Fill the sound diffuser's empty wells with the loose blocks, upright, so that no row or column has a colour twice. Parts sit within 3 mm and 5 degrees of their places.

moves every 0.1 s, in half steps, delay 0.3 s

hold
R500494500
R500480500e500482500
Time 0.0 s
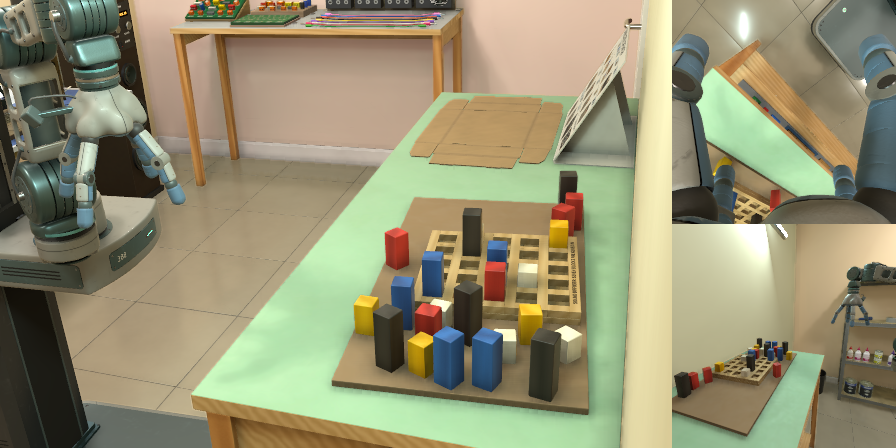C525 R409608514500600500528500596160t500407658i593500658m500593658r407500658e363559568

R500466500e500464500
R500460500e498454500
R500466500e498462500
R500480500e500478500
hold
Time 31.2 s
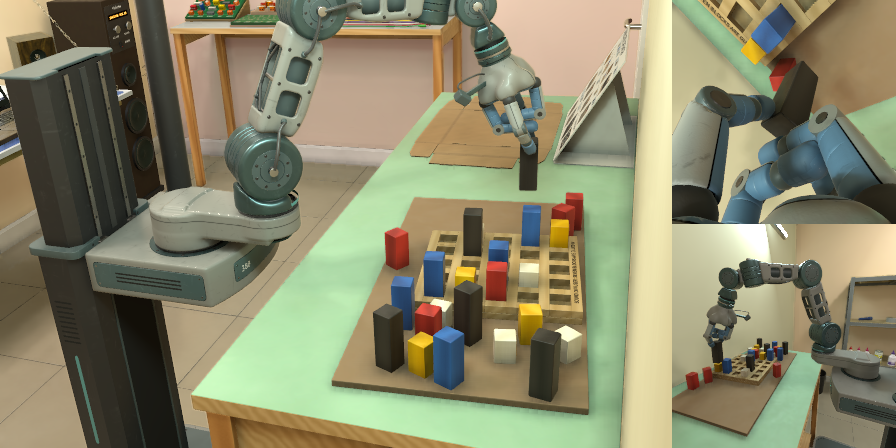C525 R570623578537592491522500597028t500476658i484500628m500522658r522500596e476554564

R486574489
R498558499
R500538500
R500518500
hold
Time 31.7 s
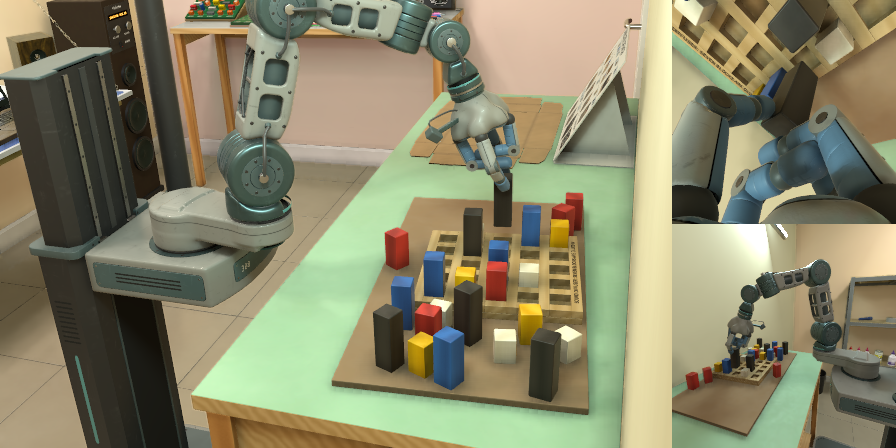C525 R561637569537593491523500597028t500476658i484500628m500522658r522500596e471553559

hold
hold
R500500500500502500500
R501504498500504500500
R501508498
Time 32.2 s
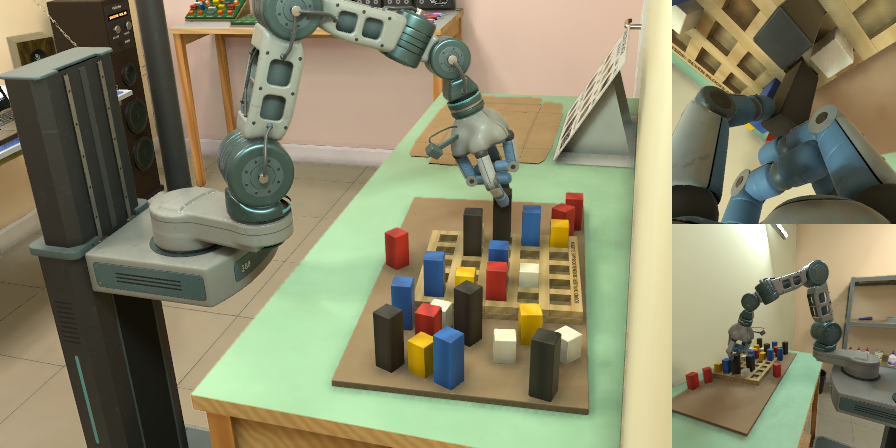C525 R561642569536593491523500597028t500476658i484500628m500522658r522500596e473553559

R501510498
R500510500
R500512500
R500512500
R500510500
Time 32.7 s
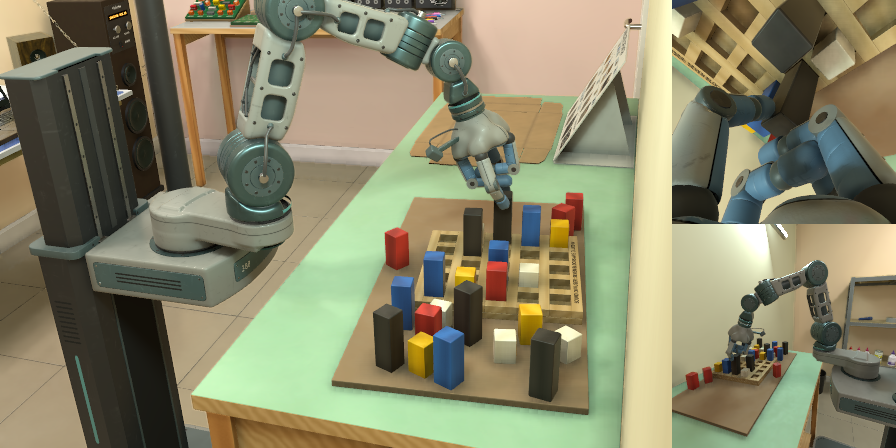C525 R561643569536593490525500597028t500476658i484500628m500522658r522500596e474553560

R498506501
hold
R500500500
hold
Rt500495500m500505500
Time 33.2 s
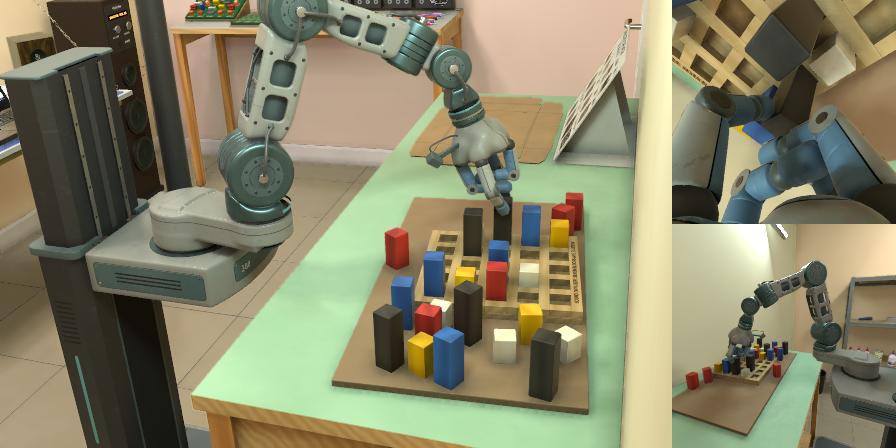C525 R561646569536593490525500597028t500476658i484500628m500522658r522500596e475554560

Rt500491500m500508500
Rt500488499m500507499
Rt500495500m500505500
Rt500502500m500501500
Rt500506500m500499500
Rt500505500
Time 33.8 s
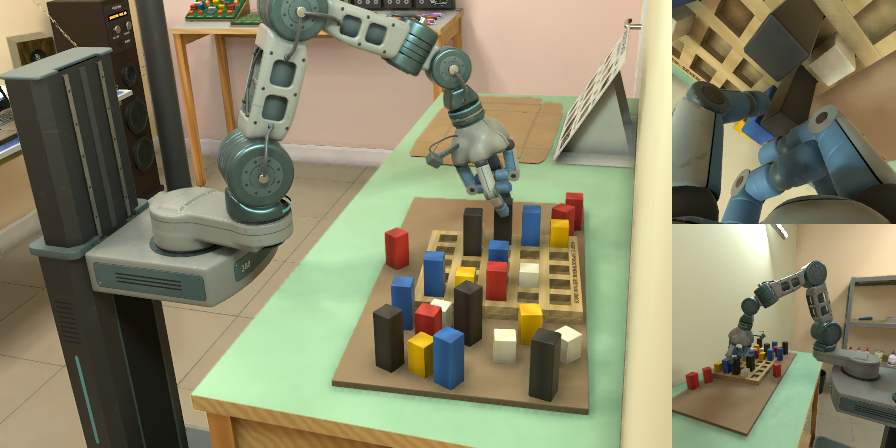C525 R561646569536593491525500597041t500468658i484500628m500528657r522500596e475554560

Rm500499500
hold
hold
R498480492500498500500
R497460482
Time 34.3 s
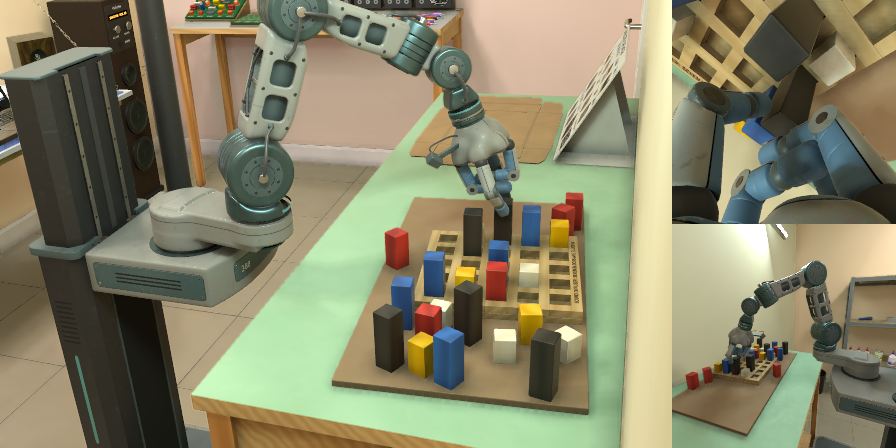C525 R561646569536593491525500597038t500471657i484500628m500529657r522500596e475554560

R492454452501498504500
R487464422502496508500
R484484405502496508500
R482502399502498508500
R483512401502498508500
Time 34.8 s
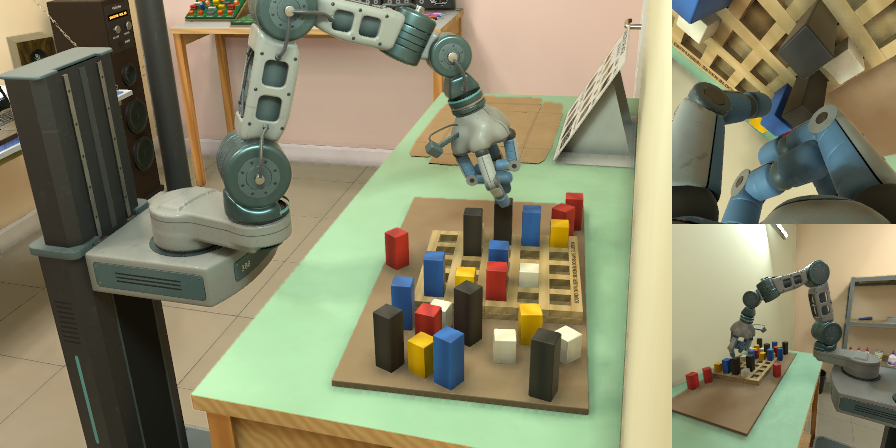C525 R560639562535593491523500597038t500471657i484500628m500528657r522500596e471553557

R482516399503496510500e500510452
R482516399503496510500e502512451
R482516399500498508500e505510455
R483514401500498508500
R482516399502498508500
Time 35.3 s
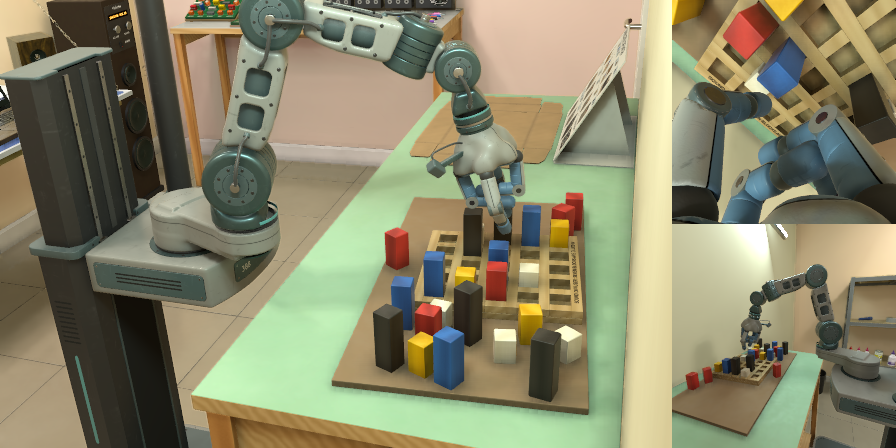C525 R555640536528596495520500598038t500471657i484500628m500528657r522500596e469553545

R482518399502496508500
R483520401500496508500
R483522403500498508500
R484526405500498508500
R484532413502498506500
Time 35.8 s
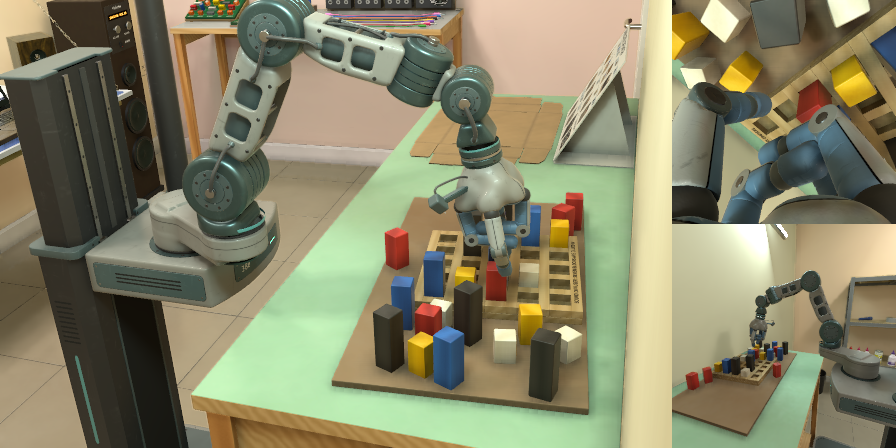C525 R549645507520598497517500599038t500471657i484500628m500528657r522500596e472558531

R487534429501498504500
R492532454
R496526478499500502500
R498514494
hold
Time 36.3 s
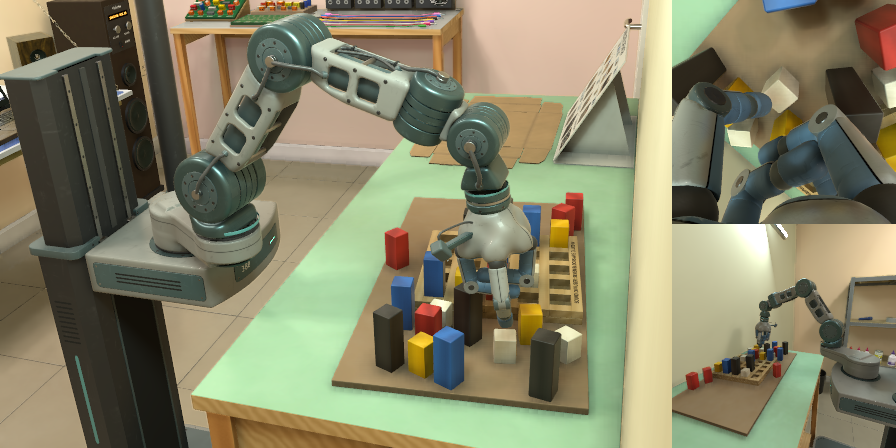C525 R546653487514599499516499599038t500471657i484500628m500528657r522500596e476564520

R500500500
hold
R502504499
R501516502
R501530502
R501532502
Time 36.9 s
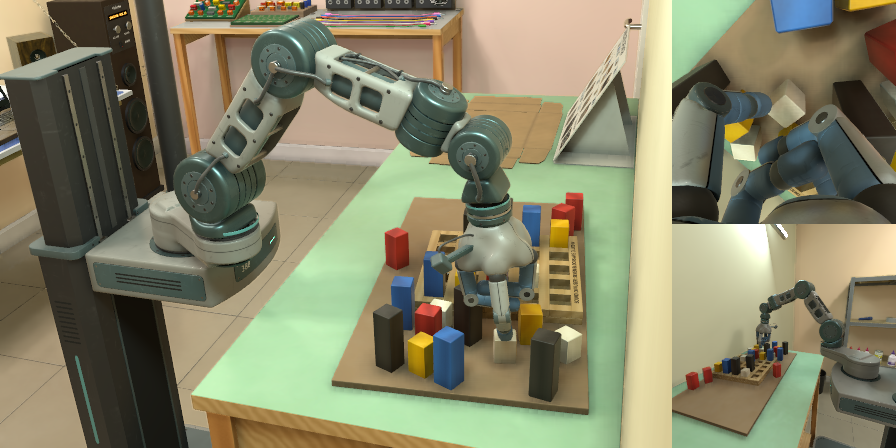C525 R546655486514599498516500599038t500471657i484500628m500528657r522500596e477565519

R502526501
R501514502
hold
hold
hold
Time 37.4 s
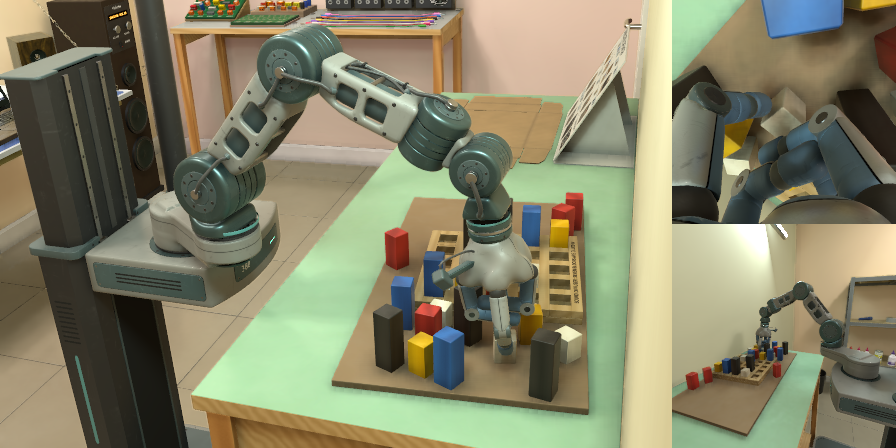C525 R546662486514599498516500599038t500471657i484500628m500528657r522500596e479566518

Rt500504500m500494500
hold
hold
hold
Rt500502500m500497500
Rt500503500m500495500
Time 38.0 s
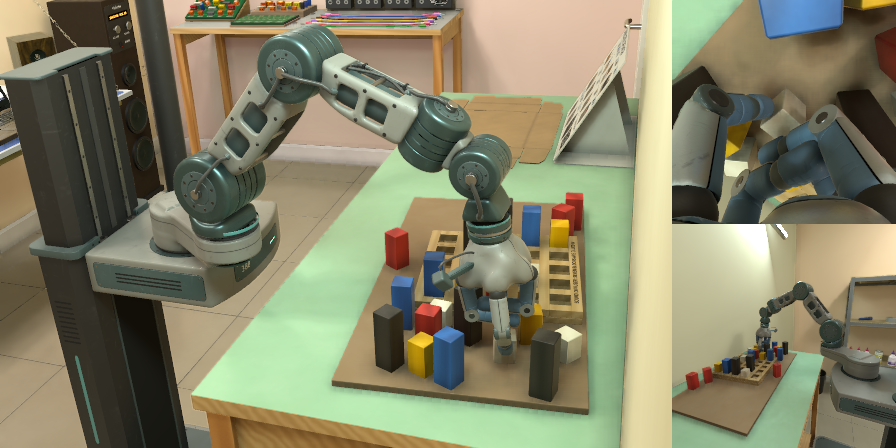C525 R546662486514599498516500599031t500475658i484500628m500524657r522500596e479567518

Rt500504500m500494500
Rt500504499m500493499
Rt500504498m500493498
Rt500505497m500493496
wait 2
R500480500
R503456503
R512432511
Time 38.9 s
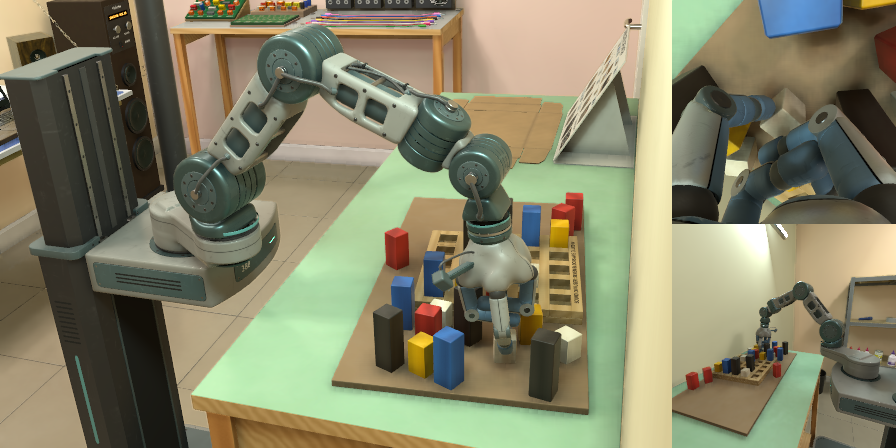C525 R546662486514599498516500599028t500476658i484500628m500522658r522500596e479567518

R521422521500502500500
R539436538
R552460555500504500500
R563486565500506500500
R566502568500506500500
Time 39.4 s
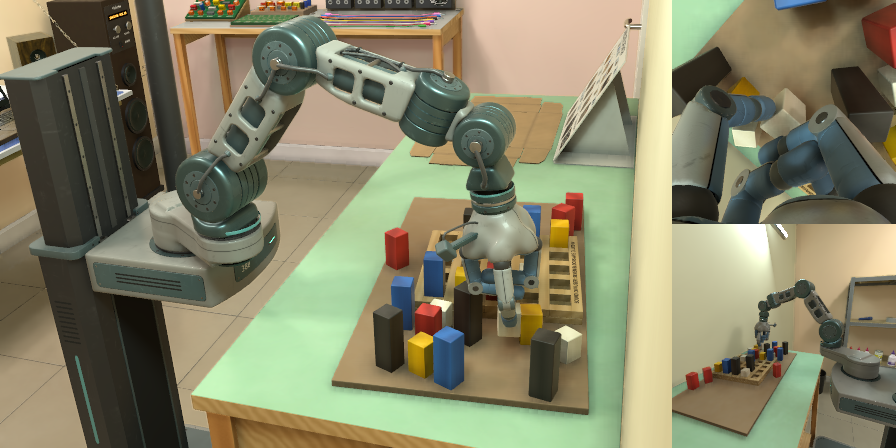C525 R548649488514599498516500599028t500476657i484500628m500523658r522500596e478564521

R566514568500506500500
R564522566500506500500
R557530558500504500500
R545536545500504500500
R527536527
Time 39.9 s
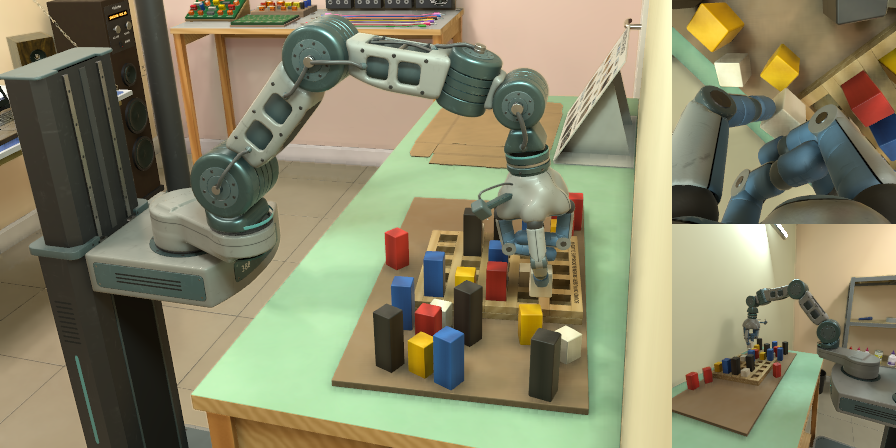C525 R564645505514599497521500598028t500476657i484500628m500523658r522500596e488566530

R510528512
R501516502
hold
R500500500
hold
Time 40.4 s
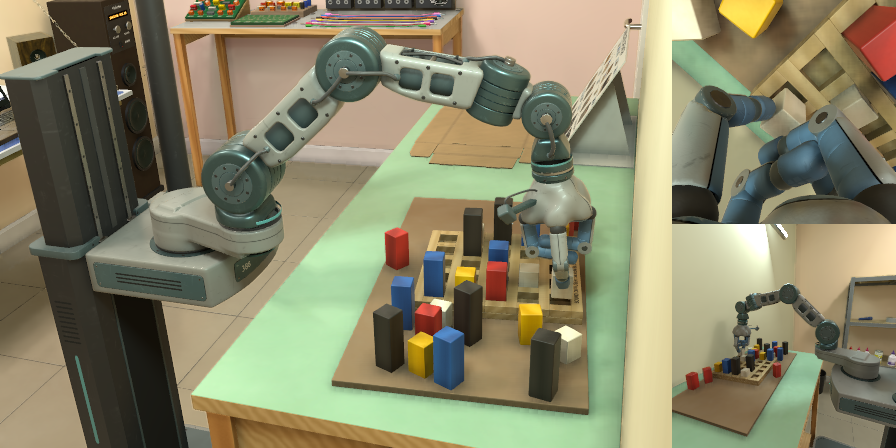C525 R574654515513599497524500597028t500476657i484500628m500523658r522500596e497572535

hold
R500504500502500499500
R501508502
R500512500502500499500
R500512500
R500512500
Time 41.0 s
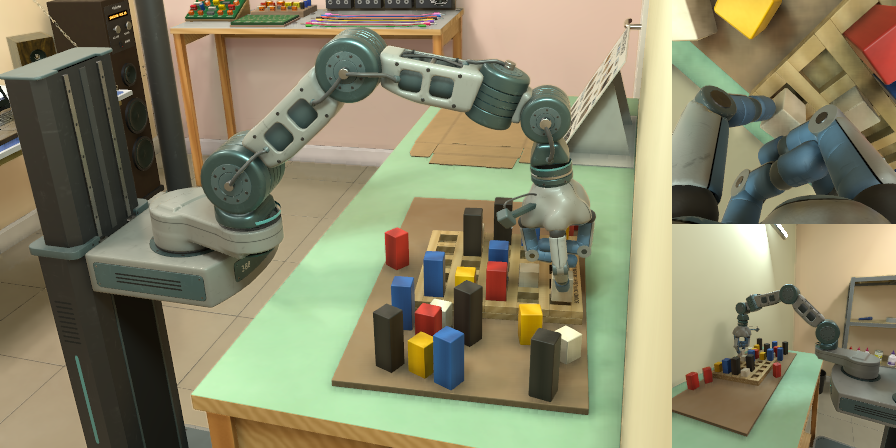C525 R574655515514599497524499597028t500476657i484500628m500523658r522500596e497572535

R500514500
R500518500t500500501m500499500
R500510500
Rm500499499
Rm500497498
